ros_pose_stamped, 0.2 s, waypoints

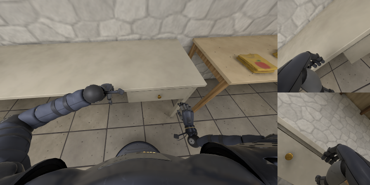R 395 -329 727, 87 0 -50, 50 0 87, 46, tips 15 16 125, 21 77 125, 4 77 125, -12 78 122, -28 80 110. L 452 137 861, 3 0 -100, -100 0 -3, 79, tips 15 0 124, 21 -94 125, 4 -94 126, -13 -95 122, -27 -94 107. Base. Head -5 55. Camera 122 -6 1354, 57 -5 -82, -9 -100 0
right_pose: {position: {x: 0.3945, y: -0.3290, z: 0.7270}, orientation: {x: 0.612, y: 0.613, z: 0.354, w: 0.352}}
right_gripper: {position: 0.0459}
right_thumb: {thumb_x: 0.0147, thumb_y: 0.0164, thumb_z: 0.1245}
right_index: {index_x: 0.0211, index_y: 0.0772, index_z: 0.1253}
right_middle: {middle_x: 0.0039, middle_y: 0.0775, middle_z: 0.1252}
right_ring: {ring_x: -0.0124, ring_y: 0.0780, ring_z: 0.1219}
right_little: {little_x: -0.0276, little_y: 0.0797, little_z: 0.1097}
left_pose: {position: {x: 0.4520, y: 0.1373, z: 0.8615}, orientation: {x: -0.709, y: 0.705, z: -0.011, w: 0.011}}
left_gripper: {position: 0.0792}
left_thumb: {thumb_x: 0.0146, thumb_y: 0.0003, thumb_z: 0.1244}
left_index: {index_x: 0.0211, index_y: -0.0939, index_z: 0.1254}
left_middle: {middle_x: 0.0036, middle_y: -0.0940, middle_z: 0.1255}
left_ring: {ring_x: -0.0129, ring_y: -0.0946, ring_z: 0.1218}
left_little: {little_x: -0.0274, little_y: -0.0942, little_z: 0.1073}
base: {forward: 0.0000, left: 0.0000, turn_left: 0.000}
head: {pan: -0.088, tilt: 0.959}

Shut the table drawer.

right_pose: {position: {x: 0.3917, y: -0.3293, z: 0.7278}, orientation: {x: 0.612, y: 0.613, z: 0.354, w: 0.352}}
right_gripper: {position: 0.0563}
right_thumb: {thumb_x: 0.0148, thumb_y: 0.0112, thumb_z: 0.1245}
right_index: {index_x: 0.0211, index_y: 0.0825, index_z: 0.1253}
right_middle: {middle_x: 0.0039, middle_y: 0.0827, middle_z: 0.1252}
right_ring: {ring_x: -0.0123, ring_y: 0.0831, ring_z: 0.1219}
right_little: {little_x: -0.0275, little_y: 0.0851, little_z: 0.1097}
left_gripper: {position: 0.0789}
left_thumb: {thumb_x: 0.0147, thumb_y: 0.0002, thumb_z: 0.1244}
left_index: {index_x: 0.0211, index_y: -0.0940, index_z: 0.1254}
left_middle: {middle_x: 0.0037, middle_y: -0.0942, middle_z: 0.1255}
left_ring: {ring_x: -0.0128, ring_y: -0.0948, ring_z: 0.1218}
left_little: {little_x: -0.0275, little_y: -0.0950, little_z: 0.1072}
base: {forward: 0.0001, left: 0.0000, turn_left: 0.000}
